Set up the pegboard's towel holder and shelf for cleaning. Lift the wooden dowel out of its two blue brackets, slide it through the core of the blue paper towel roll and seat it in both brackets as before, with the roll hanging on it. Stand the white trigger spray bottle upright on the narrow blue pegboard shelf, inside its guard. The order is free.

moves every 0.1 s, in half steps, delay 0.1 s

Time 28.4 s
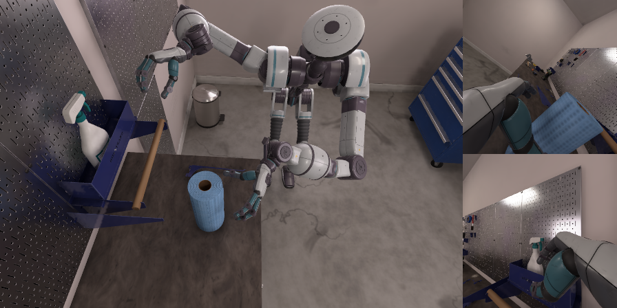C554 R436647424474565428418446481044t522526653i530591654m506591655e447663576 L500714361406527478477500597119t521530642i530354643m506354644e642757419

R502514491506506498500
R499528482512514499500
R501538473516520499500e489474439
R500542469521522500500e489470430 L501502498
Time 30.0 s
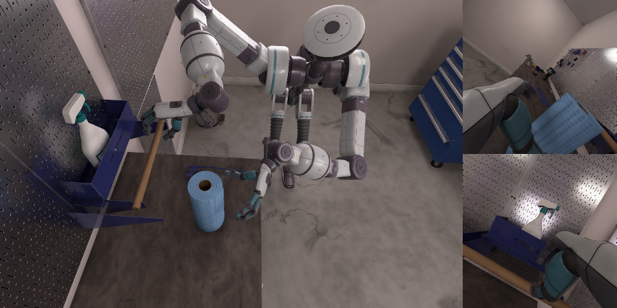C554 R434683403451587497413451504044t522526653i530591654m506591655e466623513 L500714361406527478477500597119t521530642i530354643m506354644e642757419

R500512492506506500500
hold
R499498504500500500500
hold
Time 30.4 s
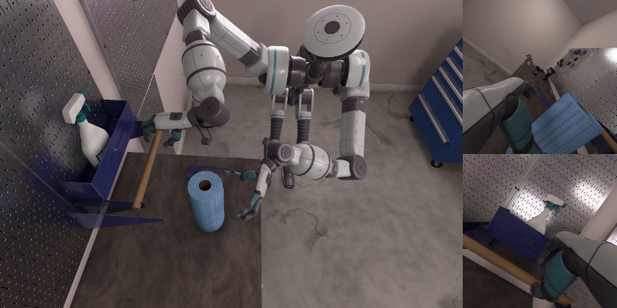C554 R434685402451587503413451506044t522526653i530591654m506591655e467623509 L501713361406527478477500597119t521530642i530354643m506354644e642757419

R498508499 L487504497t500497502i500503502m500503502
R489524499 L460512497t500495504i500505504m500505504e477476492
R482536501 L438518495e476448480
R477538500 L435516491i500505503m500504503e478432475
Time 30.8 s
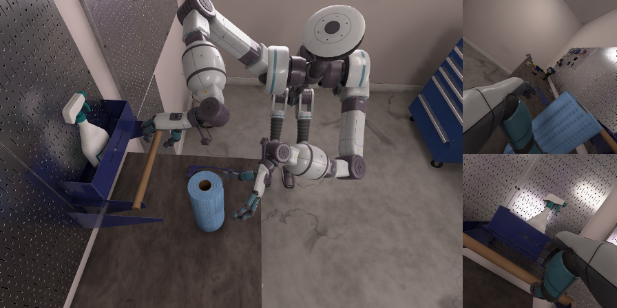C554 R433688402451587503413451506044t522526653i530591654m506591655e466624509 L495715360406527478477500597119t521527644i530357646m506357647e638752417

R483532499 L440516488i500503502m500503502e479432477
R490526501 L448514486t500498501e474438482
R490522503 L452516485t500497500i500503501m500502500e471444487
R488520501 L452514485t500501499i500501500m500501500e468446490
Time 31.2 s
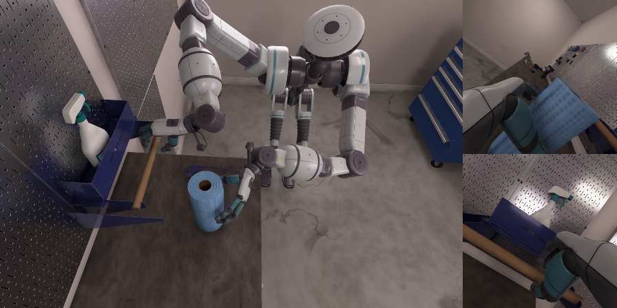C554 R429695402451587503413451506044t522526653i530591654m506591655e464627508 L482719357406527478477500597119t521523646i530362648m506361649e633740414

R490518501 L459512487t501500500e471456494
R494510500 L479506491t500495502i500503501m500502501e484476496
L495502497i500504502
Lt500501500i500498500m500499500
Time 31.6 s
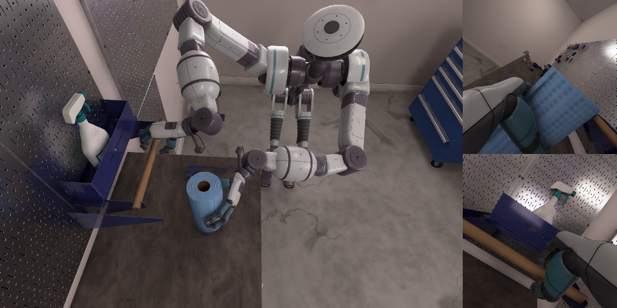C554 R428698402451587503413451506044t522526653i530591654m506591655e463628507 L476721355406527478477500597119t521521647i530364649m506363650e630734413

hold
hold
hold
hold
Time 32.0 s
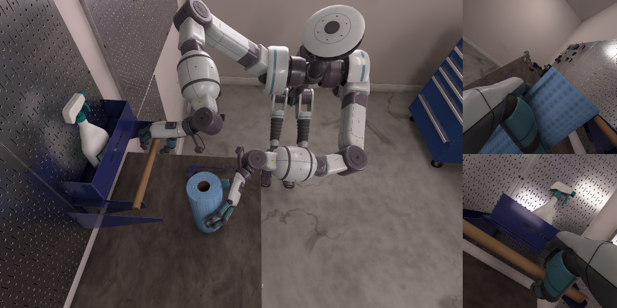C554 R428698402451587503413451506044t522526653i530591654m506591655e463628508 L476721356406527478477500597119t521523647i530361649m506361649e630734413

R500500500
Lt500499500
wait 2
Rt500501500m500498500 Lt500499501i500503502m500501501
Rt500504500i500497500m500495500 Lt500496503i500507504m500505503
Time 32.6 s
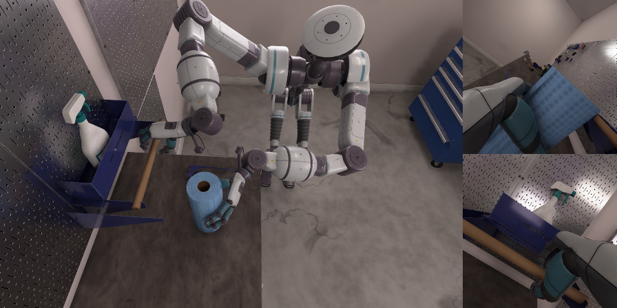C554 R428698402451587503413451506044t522526653i530591654m506590655e463628508 L476721356406527478477500597119t522522647i530361649m506361650e630734413

Rm500495500 Li500507504
Rt500504500i500497500m500495500 Lt500500499i500508504m500505503
Rt500504500i500497500m500495500 Li500502501m500505503
Ri500497500m500495500 Lm500505502
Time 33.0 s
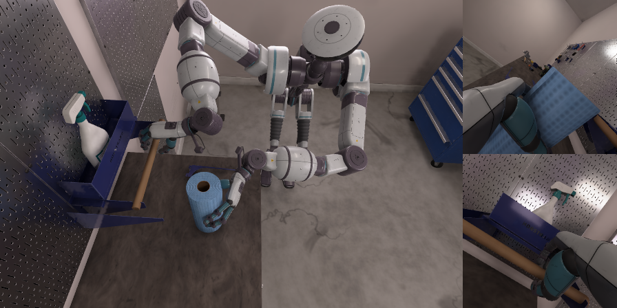C554 R428698402451587503413451506034t522531653i530587654m506584655e463628508 L477721355406527478477500597119t522521647i530369653m506368654e630734413

Rt500503500i500497501m500495500 Lt500501500m500505501
Rt500504500i500497501m500495500 Lt500502500m500505500
Ri500496500m500498500 Lm500505500
Rt499504500i500494500m500500499 Lm500505500
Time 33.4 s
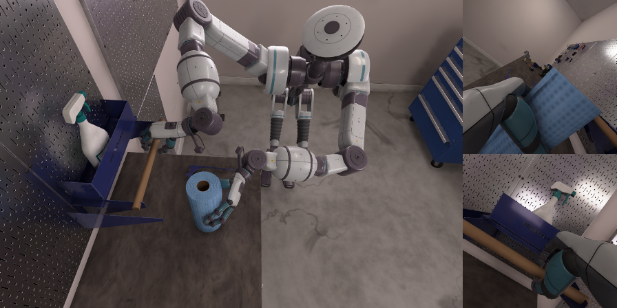C554 R428698402451587503413451506027t522534653i530584655m506579655e463628508 L476721355406527478477500597119t521523647i530367652m506373654e630734413

Rt499504500i500494499 Lm500505500
Rt500499500i500495500 Lm500505500
Rt500504499i500497499m500498500 Lm500505500
Rt502517495i500489497m500494498 Lm500505500
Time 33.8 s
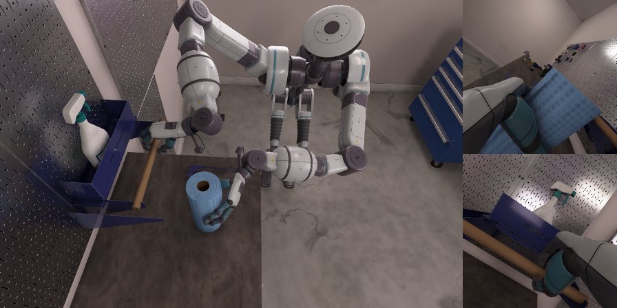C554 R428698402451587503413451506024t521536653i530579655m506580654e463628508 L476721355406527478477500597119t522524647i530367652m506380654e630734413

Rt503529490i500482493m500490496 Lm500505500
Rt503532488i499479492m500489496 Lt500498501i500503501m499500500
Ri499479492 Lt500487504i500510503m500503500
R500500500 Lt500474506i500518505m500508500
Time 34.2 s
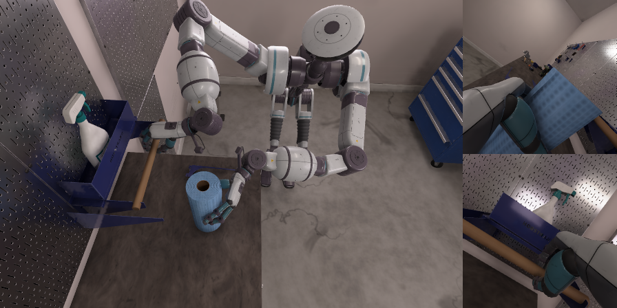C554 R428698402451587503413451506019t521539653i529578654m505579654e463628508 L476721355406527478477500597119t521522647i530369653m506382654e630734413

Lt500466506i499522505m500513500
Rm501489496 Lt500473504i499520504m500514499
Lt500473504i499521504m500515499
hold
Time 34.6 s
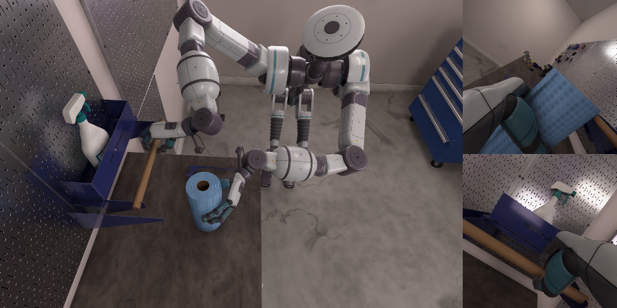C554 R428698402451587503413451506019t521539653i529578654m505578654e463628507 L476721355406527478477500597106t521510651i529380656m506388654e630734413

Lt500474503i500515502
hold
hold
hold
